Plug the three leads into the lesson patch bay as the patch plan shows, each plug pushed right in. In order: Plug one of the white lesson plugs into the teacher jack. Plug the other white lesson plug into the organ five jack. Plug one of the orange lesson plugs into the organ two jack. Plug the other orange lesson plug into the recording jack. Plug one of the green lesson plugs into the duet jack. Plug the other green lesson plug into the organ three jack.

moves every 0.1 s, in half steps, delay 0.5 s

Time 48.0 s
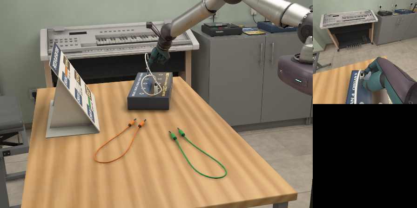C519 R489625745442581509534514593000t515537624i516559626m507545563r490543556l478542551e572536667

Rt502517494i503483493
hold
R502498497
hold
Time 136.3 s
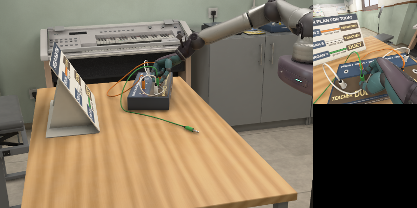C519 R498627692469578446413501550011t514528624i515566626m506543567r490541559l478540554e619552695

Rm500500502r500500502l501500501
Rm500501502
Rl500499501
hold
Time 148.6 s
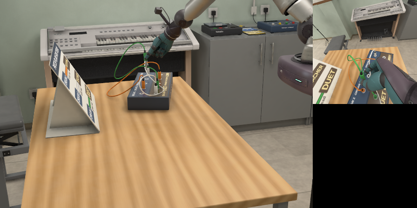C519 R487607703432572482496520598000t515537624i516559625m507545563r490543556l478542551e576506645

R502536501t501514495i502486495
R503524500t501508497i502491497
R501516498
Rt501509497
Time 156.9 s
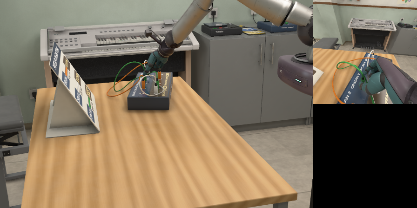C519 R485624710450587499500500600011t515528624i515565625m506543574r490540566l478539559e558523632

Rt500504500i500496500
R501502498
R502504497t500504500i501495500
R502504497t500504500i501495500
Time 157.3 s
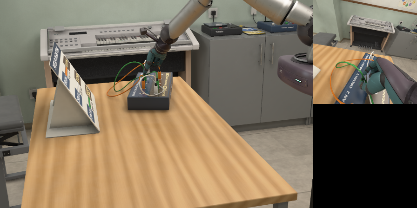C519 R485623710455589500499500600010t515529624i515565625m506543574r490540566l478539559e558522633

Rt500504500i501495500
R503500500t500504500i500495500
R503500500t500504500i500495500
R503502500t500501500i500499500
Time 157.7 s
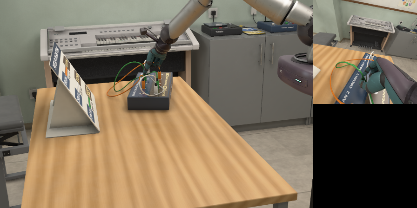C519 R485623710455589500499500600004t515532624i516561625m506543574r490540566l478539559e558522633

R504506498t500505498i501494497m500500499r500500499
R504512498t501510496i502489495m500500497r500500497l501500498
R504518498t501514495i502486494
R503522500i502487495m500500497r500500497l501501497
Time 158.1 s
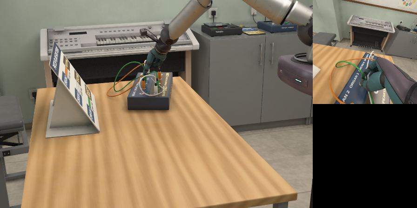C519 R485623710455589500499500600000t515536625i516556626m506543574r490540566l478539559e558523632

R504528498t500513496m500500497r500500497
R504532498m500500497r500500497l500500498
R502538497m500500497r500500497l500500498
R502540497
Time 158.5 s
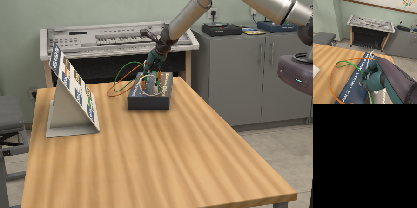C519 R485624710454589500499500600000t516537624i516555625m506543572r490540564l479539558e557523632

R502534497t500513495m500500497r500501497l500501498
Rt499508498i501493498m500500497l500501498
Rt499506498i501495498m500501498r499501499
Rm500501500r499501501l500500501
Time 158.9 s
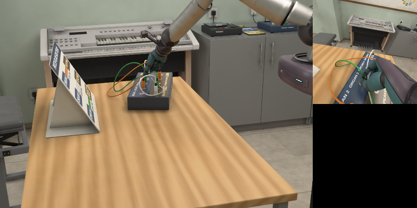C519 R485627710454589500500500600000t516537624i516554625m506544568r490540560l479540555e556526632

Rm500500502
hold
Rt498506499r500500501l501499501
R502522497t498500500i499501500m500500502r500500502l501499502
R502512497t498489501i499512502m500501503l501498503
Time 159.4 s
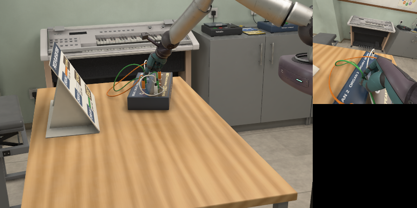C519 R485627710453588500499499600000t517536624i517554625m506544565r490541558l478541552e556527632

R502506497t498482501i498520501m500501504r500500502l501498503
R502498497t498482500i498521501m500500502r500500502l500499503
R500484500i499515499m500500502r500500502
R506482499t500496500i500505500m500500502r500500502
R520484500i501500500m500499503r500500502l500500501
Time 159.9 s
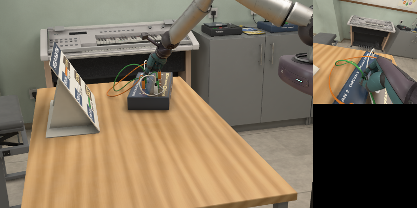C519 R485628710454589500499500600001t517534624i517556624m506544569r490541561l479540556e556526632

R533478499i500498500r500500502
R543458499
R543432499r500499501
R533402499e557420507
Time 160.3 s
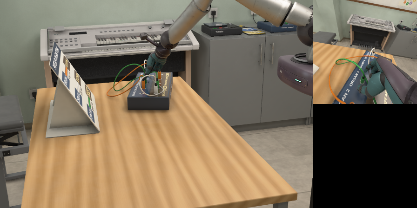C519 R485627710455589500500500600029t515517624i515578625m506545572r490541564l478539558e556525632

R522380496e571412512
R525372489
R540376475
R559388459
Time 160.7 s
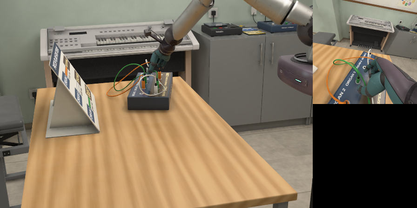C519 R491621709454589500500500600028t515517625i515576625m506544574r490541566l478539559e560518631

R575402448
R576418446
R568434453
R549452466
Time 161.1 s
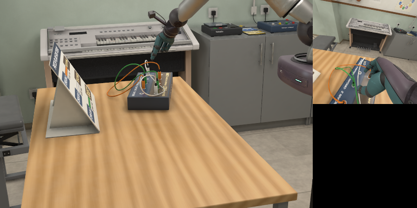C519 R496601708454589500500500600028t515517625i515576625m506544574r490540566l478539559e572503631

R532470479
R517484490
hold
R504498498
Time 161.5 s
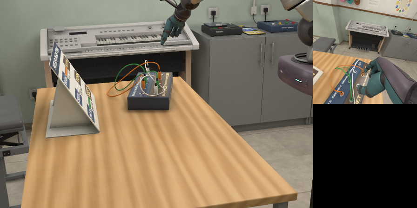C519 R508585699454589500500500600028t515517625i515576625m506544574r490540566l478539559e587490622

hold
hold
hold
hold
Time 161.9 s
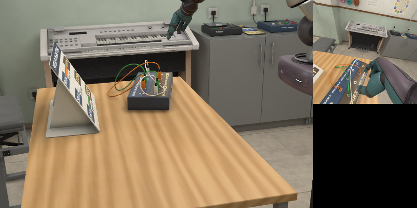C519 R511581697454589500499500600028t515517625i515576625m506544574r490540566l478539559e592487620

hold
hold
hold
hold
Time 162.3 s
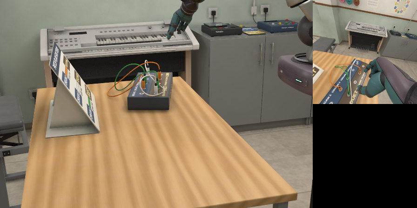C519 R512581697455589500499500600028t515517625i515576625m506544574r490540566l478539559e592487620

hold
hold
hold
hold
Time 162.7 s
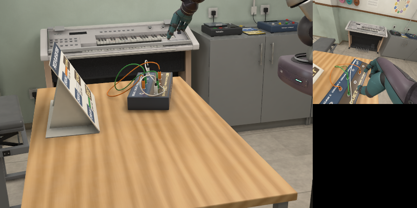C519 R512581697455589500499500600028t515517625i515576625m506544574r490540566l478539559e592487620

done
